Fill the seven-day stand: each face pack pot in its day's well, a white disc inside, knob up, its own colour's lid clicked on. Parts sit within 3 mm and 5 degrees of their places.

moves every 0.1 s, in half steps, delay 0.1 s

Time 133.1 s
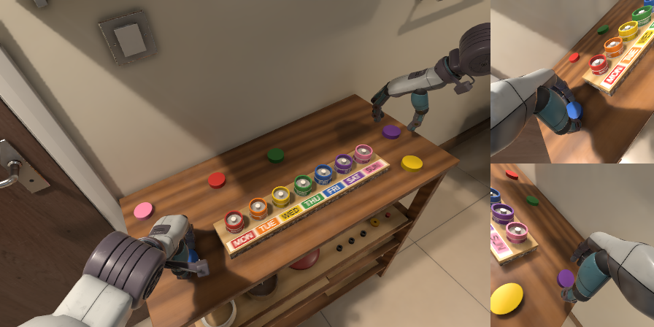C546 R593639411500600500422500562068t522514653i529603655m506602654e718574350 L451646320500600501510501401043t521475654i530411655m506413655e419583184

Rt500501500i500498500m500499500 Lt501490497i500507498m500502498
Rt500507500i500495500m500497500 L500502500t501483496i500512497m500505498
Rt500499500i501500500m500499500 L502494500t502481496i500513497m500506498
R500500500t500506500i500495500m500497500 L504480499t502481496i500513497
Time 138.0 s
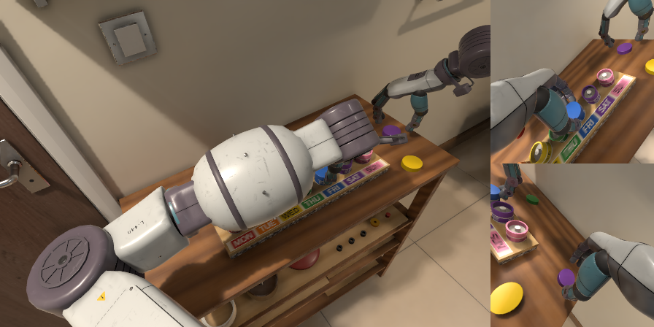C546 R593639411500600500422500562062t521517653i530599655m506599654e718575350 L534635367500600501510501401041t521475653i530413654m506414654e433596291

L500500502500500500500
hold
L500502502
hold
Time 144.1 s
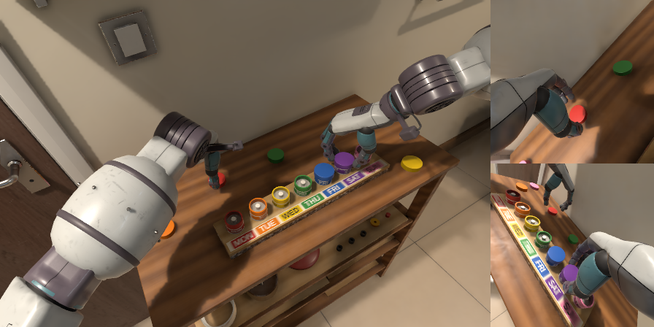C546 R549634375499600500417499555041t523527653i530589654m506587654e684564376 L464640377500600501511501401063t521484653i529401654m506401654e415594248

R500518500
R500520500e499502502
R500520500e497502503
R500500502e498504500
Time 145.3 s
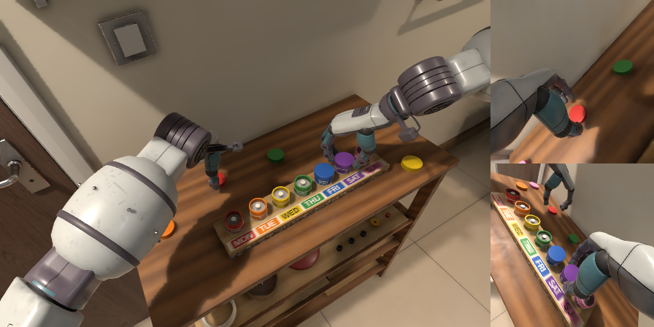C546 R549635375500600500417500555042t522526653i530589655m506587654e684565376 L464641377500600500511500401063t521484653i529401654m506401654e415595248

R500500500 L500526500
Ri500501500m500501500 L500524500
R500498500t500499500m500501500 L500518500t500498500i500502500m500501500
R500492500t500497500i500503500m500504500 L500510500t500494500i500505500m500505500
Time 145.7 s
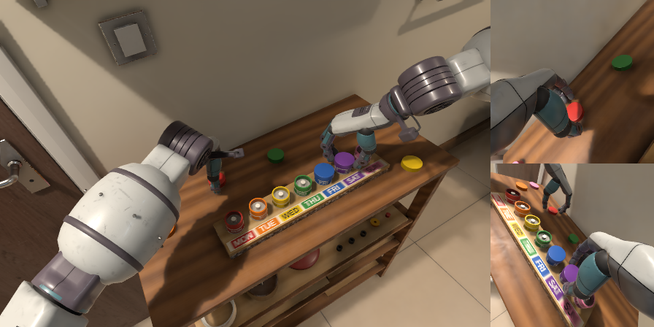C546 R549635375500600500417500555045t522525653i530591655m505589654e684565376 L464646377500600500511500401062t521484653i529401654m506401654e415597247

R498482500t500492500i500508500m500509500 L500504500t500491500i500508500m500508500
R487470507t499492500i500508500m500509500 L500502500t500489500i500510500m500510500
R471464515t499495500i500505500 Lt500489500i500511500m500511500
R445472528e446472523 Lt500500499i501500500m499500500
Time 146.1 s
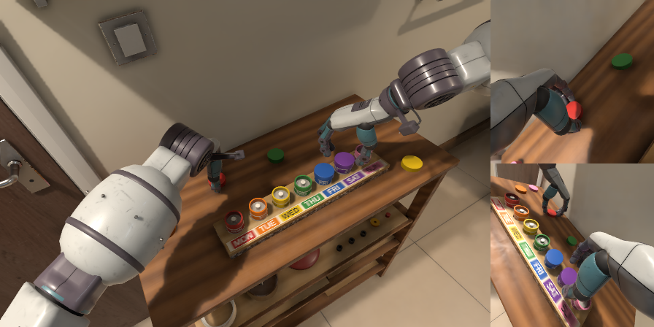C546 R546629376500600500417500555061t522517653i530599655m505598654e682562377 L464646377500600500511500401043t521475654i530411655m506412654e415597247

R427486536 Lt501494498i500503499m500499499
R416502543 Lt501486497i500507498m500501499
R416510543 L500500500t501483497i499511498m501504499
R418514543e414498529 L501492496
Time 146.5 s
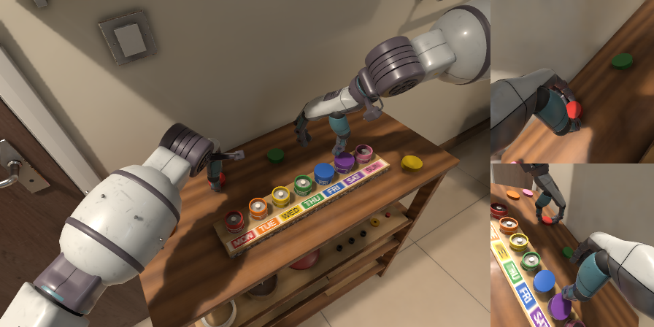C546 R530628384500600499417501555062t521517653i530599655m505599654e666559383 L464646377500600500511500401042t521472653i530410654m506411654e415597247

R418514545e420500526 L504482491t502483497i500513498m500506499
R418518543e417502522 L508470475498502500500
R421522540 L515460459494502499500
R436534532 L522462439489504498500
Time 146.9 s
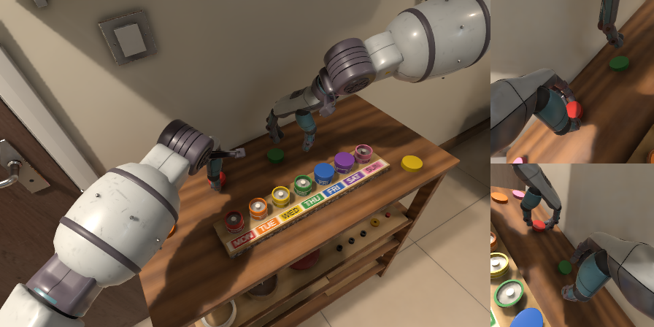C546 R513632393501600499417501555062t521517653i530599655m505599654e648560388 L466641373500600499510499400041t521473653i531411655m505412654e415595245

R453534526502500501500 L526460430487506499500e490470465
R475532514 L531460423485506499500
R489526507 L530460421485506499500
R498516500 L532460420485506499500
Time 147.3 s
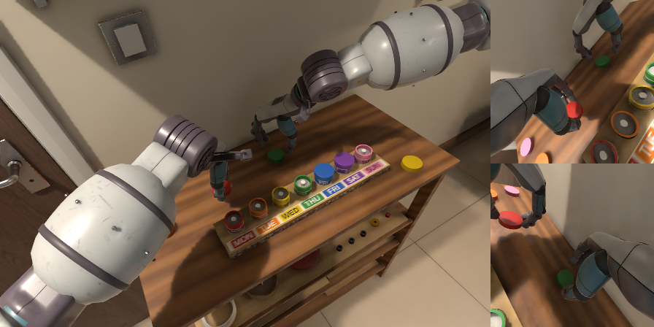C546 R506638397500600500417500555062t521517653i530599655m505599654e641563390 L471633357500600490506490401041t521473653i531411655m505412654e413589238

R500512500 L529464423485506497500
L526470430487506497500e498476476
L521478441489504498500
L515494461
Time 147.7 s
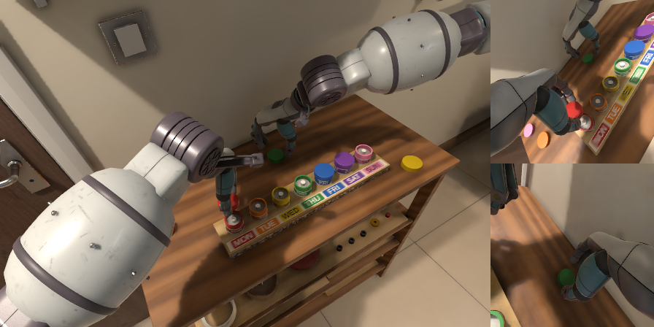C546 R506640397500600500417500555062t521517653i530599655m505599654e641564390 L477627342500599483502483402041t521473653i531411655m505412654e412585232

L509506479
L502512491
L501508498
R500500500 L500504500
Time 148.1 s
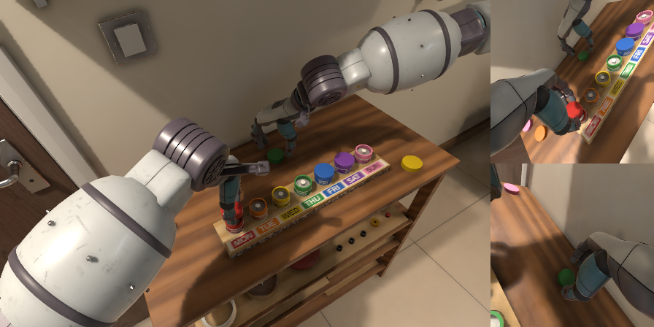C546 R506640397500600500417500555062t521517653i530599655m505599654e641564390 L478629339500598482502482402041t521473653i531411655m505412654e412586230

hold
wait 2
L500502500
L500508498
L501512498t503483497i499513497
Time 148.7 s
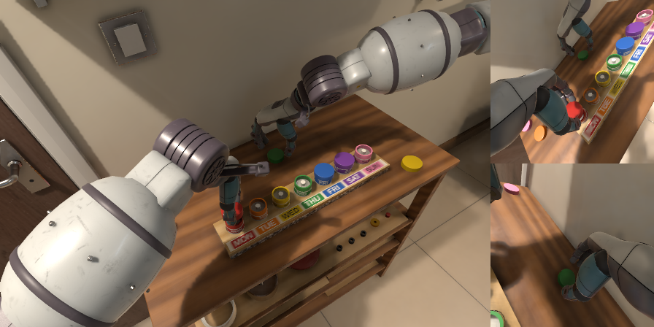C546 R506640397500600500417500555062t521517653i530599655m505599654e641564390 L478629339500598481502481402041t521473653i531411655m505412654e412586230

L501512498
L501510496
L498506492
L500504490
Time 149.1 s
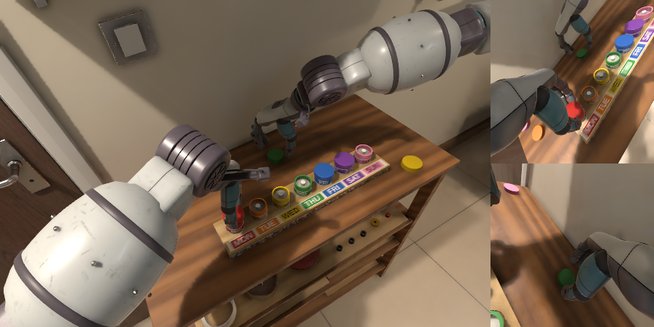C546 R506640397500600500417500555062t521517653i530599655m505599654e641564390 L478632338500598481502481402041t522473653i530411655m505413654e412587229

L500504492504500501500
L499506494510500500500
L499506496515500501500
L501508496520500499500
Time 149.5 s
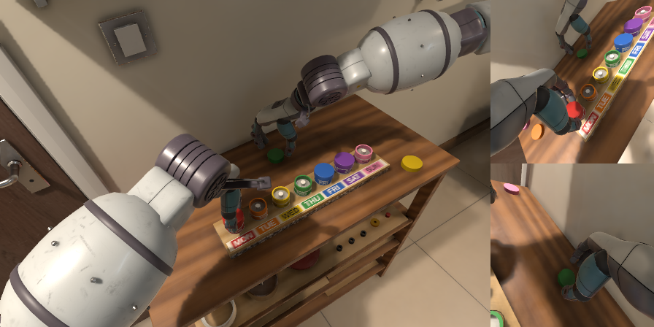C546 R506640397500600500417500555062t521517653i530599655m505599654e641564390 L478633337500599487502487401041t522473653i530411655m505413654e412587224

L501510496520500499500
L499510494518500500500
L499510496512500499500
L500510500
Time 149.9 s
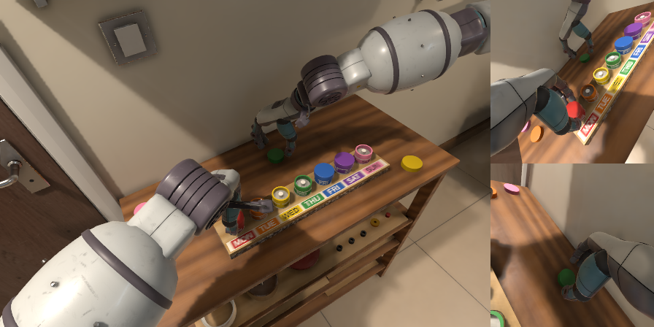C546 R506640397500600500417500555062t521517653i530599655m505599654e641564390 L478634337500600500502500400041t522473653i530411654m505413654e413589216

L500514500502500500500
L500518500
L500520500
L500522500
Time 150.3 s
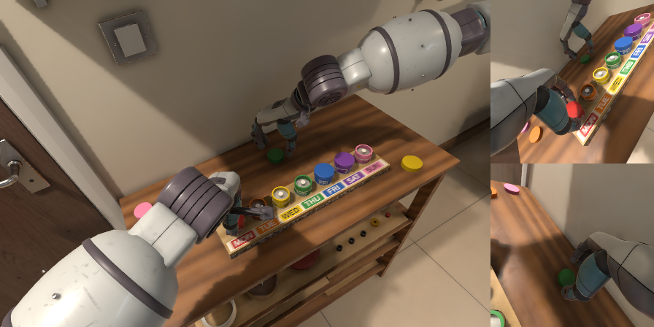C546 R506640396500600500417500555062t521517653i530599655m505599654e641564390 L478635337500600501502501400040t522473653i530412654m505413654e413589215

hold
L498516500
L498502500
hold
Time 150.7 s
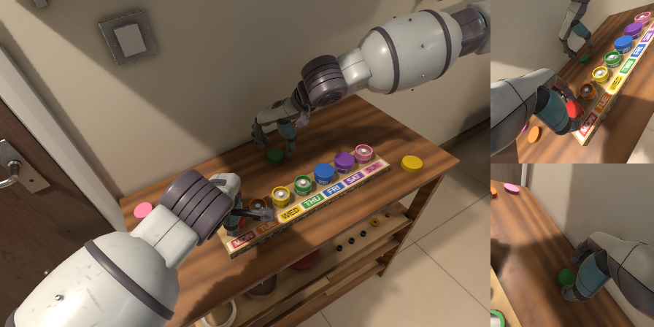C546 R506640397500600500417500555062t521517653i530599655m505599654e641564390 L478636337500600501502501400040t523473653i530412654m505413654e413589215

hold
hold
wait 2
R500508502 L500502500t500487498i499508499m501503499
R500516502 L500500500t500496500i500502500m500501500
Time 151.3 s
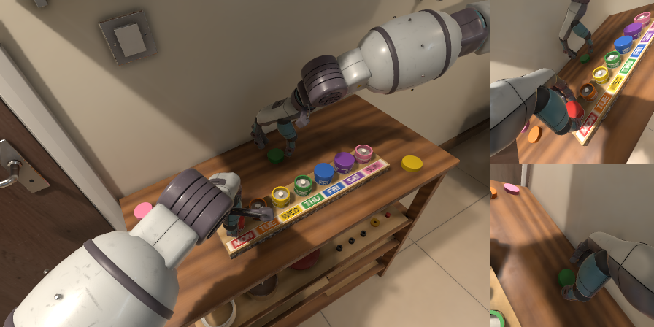C546 R506640397500600500417500555062t521517653i530599655m505599654e641564390 L478636337500600501502501400040t523473653i530412654m505413654e413589215

R500526502 L500498502t500501500i500499500m500499500
R500528500 L498496500
R500524500 Lt500501500m500499500
R500516500t500504500i500498500m500499500 L500496500i500499500m500499500
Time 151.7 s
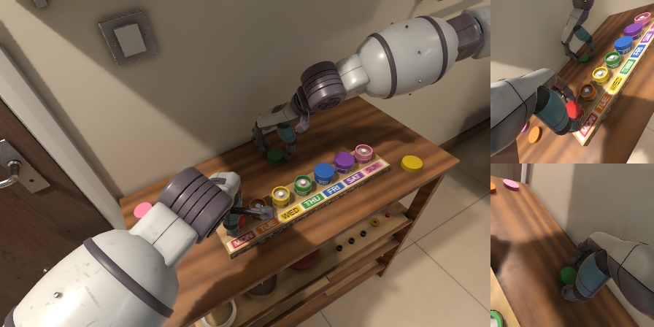C546 R506645397500600500417500555062t521517653i530599655m505599654e641567390 L478635337500600501502501400044t523475653i530410654m505412654e413589215

R500510500t500507500i500495500m500495500 L502492500t500503500i500497500m500496500
Rt500510500i500492500m500492500 L498484500t500507499i500493500m500492500
Rt500511500i500489500m500490500 L480478503t499508499i500492500m500491500
R502504500t500510500i500488500m500490500 L456480507t499505500
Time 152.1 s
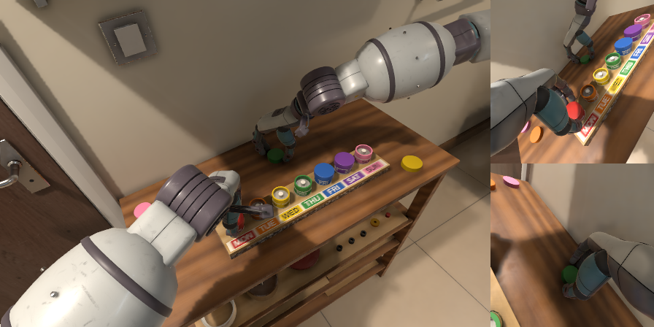C546 R506646397500600500417500555048t522525653i530594655m505592654e641568390 L478633337500600501502501400055t522480653i530405655m505406654e413588215

Rt500501500i500498500m500501500 L428492509
Rt501508498i500495498m501501499 L408506510
Rt501516496i500491497m501498498 L396514511
R500502500t501517496i500490498m500496499 L396516511
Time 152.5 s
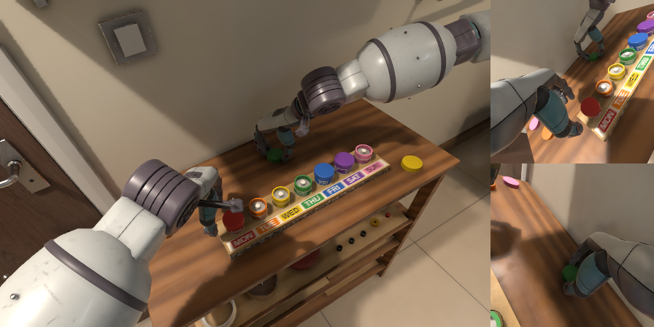C546 R506646397500600500417500555043t521527653i530591654m506590654e641568390 L462632339500600501501501400062t522484653i530401654m505401654e413587207

R501494498t502517496i500487498m500494499 L396516511
R502484493t502516497 L400518510e504490481
R507470478500500498500 L414518509e502494483
R512462458497500495500 L434516506m501499500e502500489
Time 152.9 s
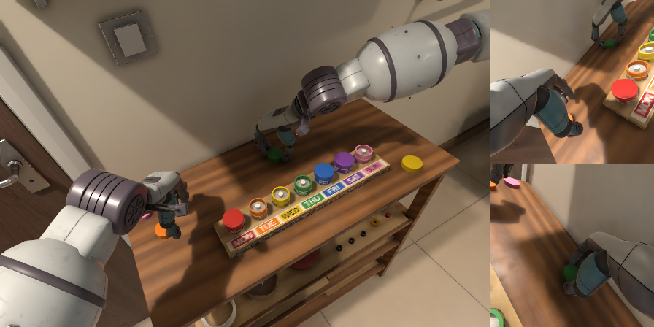C546 R507644396500600500417500555041t521528653i530590654m506589654e642566390 L441635341501600500502500400062t522484653i530401654m505401654e414586203

R518460440494500491500 L460520504e501504496
R521462433493500489500 L480520501
R522462429493500487500 L494516501
R524464428491500488500e494460493 L500510500
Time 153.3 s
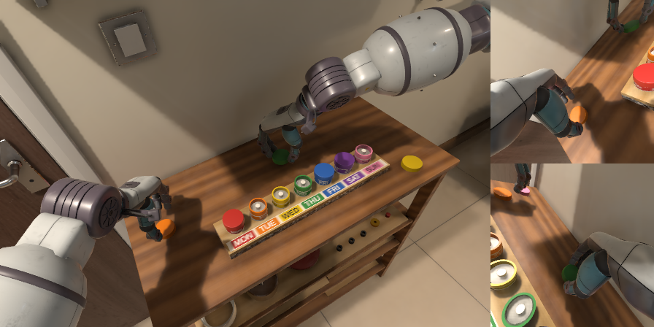C546 R511636384506600497417506555041t521528653i530590654m506589654e642560389 L434639341501600501502501400063t521484653i530401654m506401654e414587202

R523464426491500488500
R524464428491500488500
R521468433493500489500
R517476444494500493500
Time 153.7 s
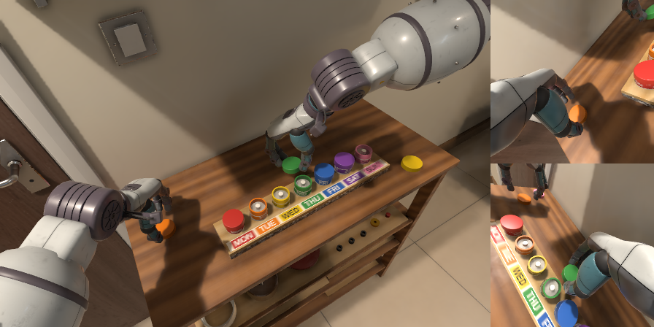C546 R516629369513599491418516555041t521528653i530590654m506589654e641553388 L434640341500600501502501400063t521484653i530401654m506401654e414587202

R513494460e495488497
R507508478e496496499
R502512491e498498500
R501510498t503517497e494502499
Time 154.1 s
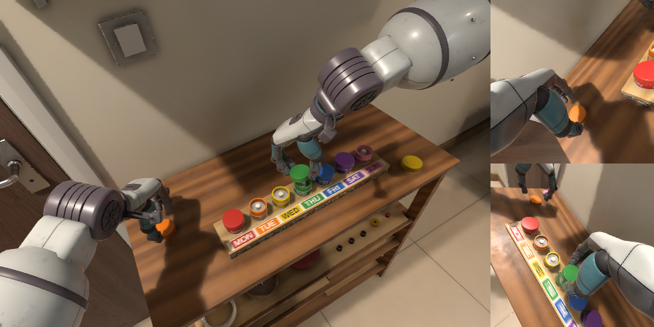C546 R519628361515598490418518554041t521528653i530590654m506589654e641552387 L434640341500600501502501400063t521484653i530401654m506401654e414587202

R500502500500500498500e498498500
R500502500
hold
hold
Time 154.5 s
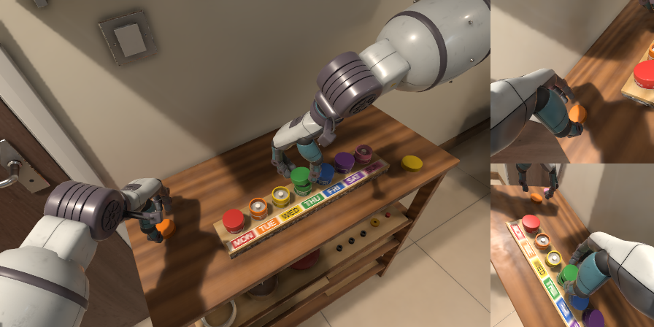C546 R519629361516598490418519554041t522528653i530590654m506589654e640551388 L434640341500600501502501400063t521484653i530401654m506401654e414587202

R502502500
R504504499
R504508499
R502510500
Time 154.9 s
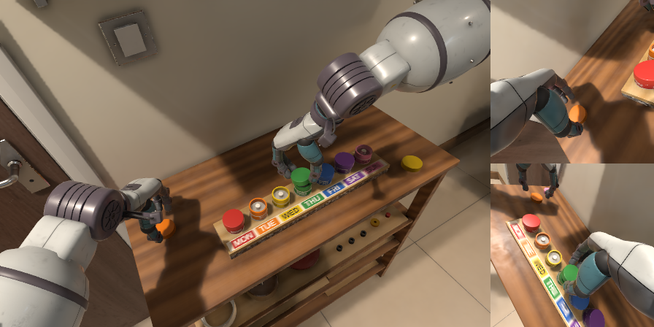C546 R519630361516598490418519554041t522528653i530590654m506589654e641552388 L434640341500600501502501400063t521484653i530401654m506401654e414587202

R503510497
R507506496
R509504494500500502500
R507504496503500505500 L500500500
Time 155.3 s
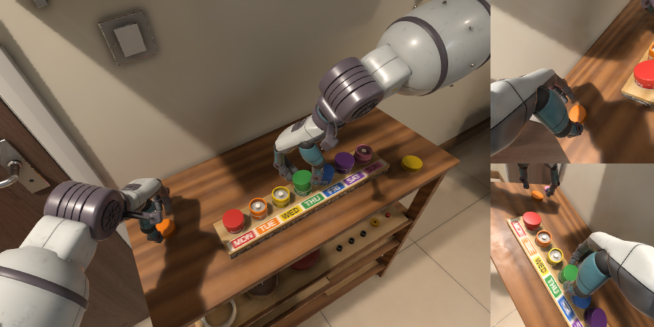C546 R520631360516598490418519554041t522528653i530590654m506589654e642553388 L434640341500600501502501400063t521484653i530401654m506401654e414587202

R505508497506500509500
R503508497509500512500
R501510498511500518500
R504508499511500518500
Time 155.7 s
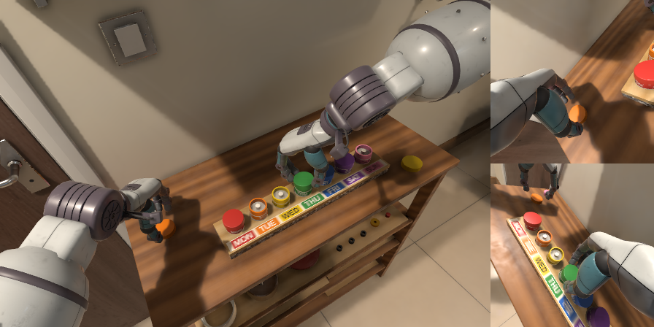C546 R521633360507600496417508555041t522528653i530590654m506589654e646556388 L434640341500600501502501400063t521484653i530401654m506401654e414587202

R504510499510500514500
R501510498506498509500
R500512498
R500514500
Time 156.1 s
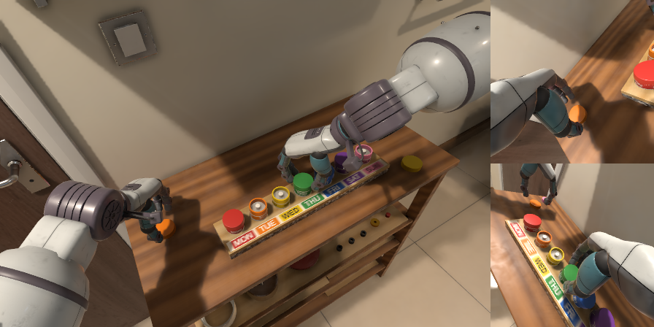C546 R521634360500600500416500555041t522528653i530590654m506589654e649559388 L434640341500600501502501400063t521484653i530401654m506401654e414587202

R500516502
R500518502
R500518502
R500518502
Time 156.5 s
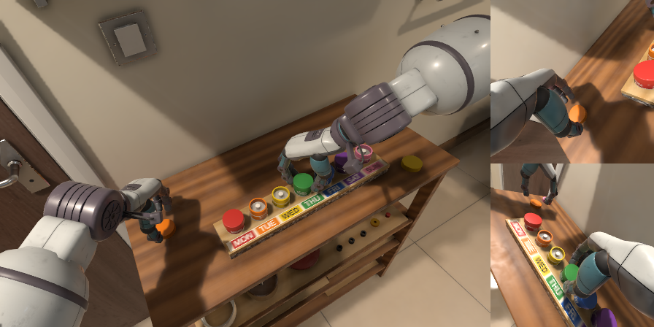C546 R521635360499600500416499555040t523528653i530589654m506588653e649560388 L434640341500600501502501400063t521484653i530401654m506401654e414587202

hold
R499502502500500500500
R500500502
hold
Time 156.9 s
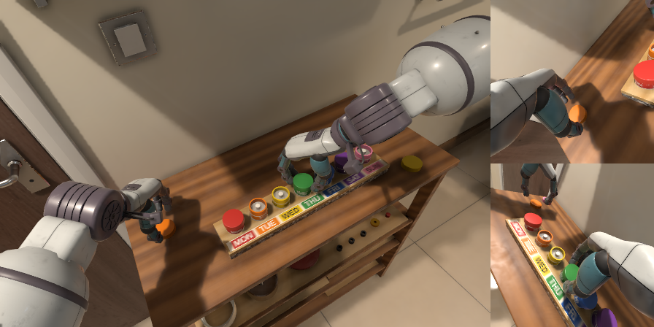C546 R521635360499600501416499554040t523528653i530589654m506588654e649560388 L434640341500600501502501400063t521484653i530401654m506401654e414587202

hold
hold
Rt501518496i499489498
R500502500500502498500t500514497i499491499m500497500
Rt500505499i500497500m500499500 L500508500
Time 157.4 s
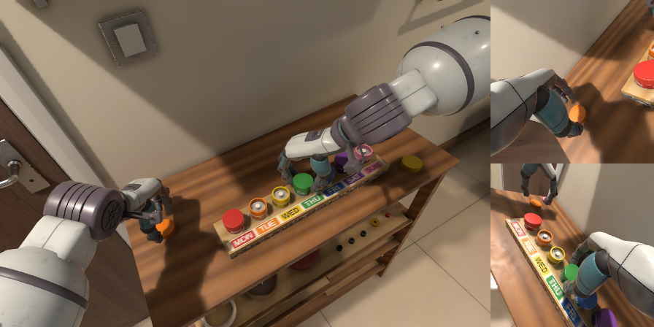C546 R521635360499600501416499555040t523528653i530589654m506588654e649560388 L434640341500600501502501400063t521484653i530401654m506401654e414587202

R500500500t500499500i501500500m500500499 L500516500
Ri500500499m500500499 L500524500
R502498501t500499500i500501500m500501500 L500526500
Rm500501500 L500524500
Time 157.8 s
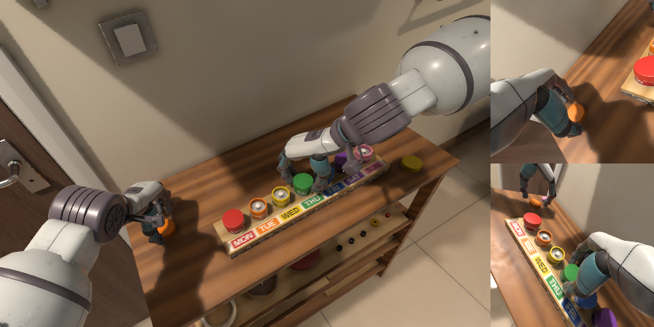C546 R521635360500600500417500555044t523526653i531591654m506590653e649560388 L434644341500600501502501400063t521484653i530401654m506401654e414588202

R500496500t500498500i500502500m500503500 L500516500t500498500i499501500m500501500
R500492500t500492500i499506500m500506500 L500510500t500495500i499505500m500505500
R500484500t499491500i499510500m500509501 Lt500492500i500508500m500508500
R511472503i499507500m500506501 L500502500t500490500i500510500m500510500
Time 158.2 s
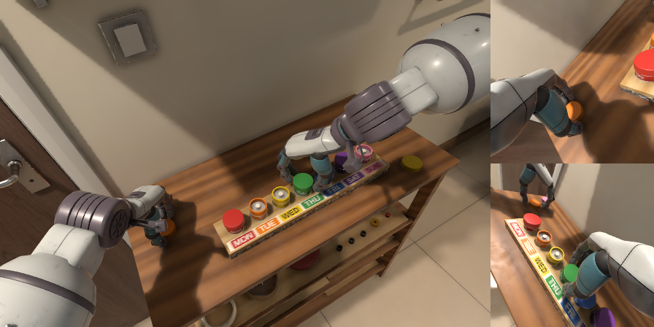C546 R521633360500600500417500555057t522520653i530597655m506596654e649559388 L434646341500600501502501400055t522480653i530406655m506405654e414589202

R529460507500498500500i500502500 Lt500489500i500511500m500510500
R560464516500496500500 Lt500489500i500505500m500505500
R590474523500496500500e615494464 Lt500501500i500499500m500505500
R608490527498494500500e630510452 L500504502t500494499i500505499m500501500
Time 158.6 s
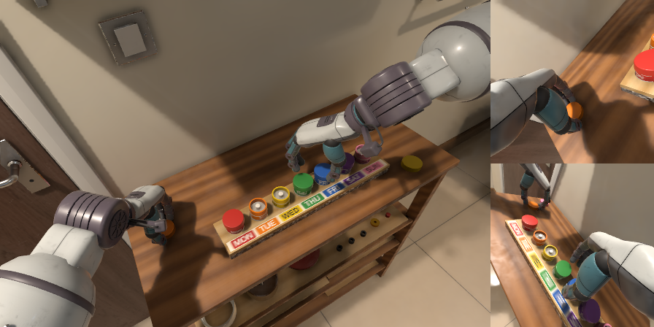C546 R532627363500600501416499554062t522517653i530600655m505599655e664557383 L434646341500600501502501400044t522476654i530411655m506413655e414588202

R610498529498492499500e635520445 Lt501486497i500510498m500503499
R607506532500492498500e631528439 L502494500t502478495i500514497m500505498
R605506534500492498500e623528431 L504484501
R606506536500492498500e617532424 L519468504t502479496i499515497m500507498
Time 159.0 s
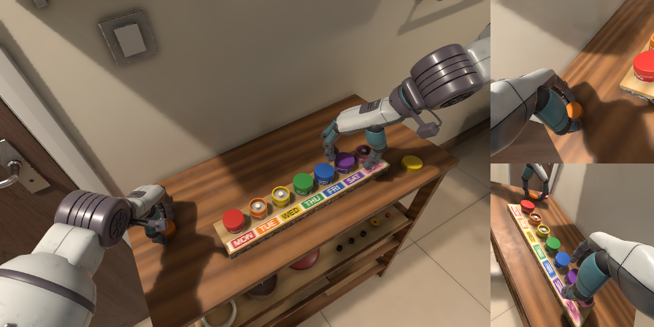C546 R554627369499600501413499548062t522517653i530600655m505599655e692562371 L434645342500600501502501400041t522474653i530412655m506413654e414588202

R607504536500492498500e614538417 L538458503498500500500t501480496e498492517
R608504529500492500500e604544413 L559452506494500501500
R611508524500494500500e598542404 L576454508492500500500
R611522518498494499500 L589468509490500500500
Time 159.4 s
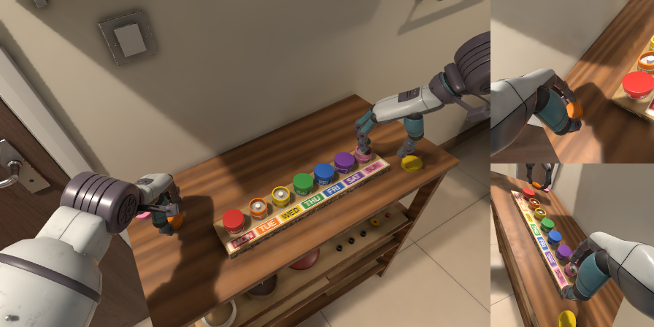C546 R577628376499600501410499544062t522517653i530600655m505599655e715571353 L445636342500600498502498400041t521474653i530413655m506414654e413587207

R605528516498494499500 L591470511490500500500
R581536513500494498500 L589470511489500498500
R554542511 L591472509489500498500
R527538508 L591474509489500498500
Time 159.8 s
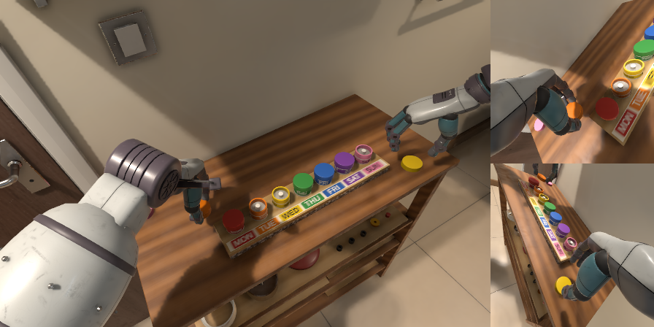C546 R594635379499600501408499540062t522517653i530599655m505599655e727578337 L464630344500600491502491400041t521474653i530413655m506414654e412588221

R509530504 L591474511490500500500
R502518501 L591476511490502500500e506490591
R500512500 L591478511490502500500e508488591
L582490507492500500500e509494578
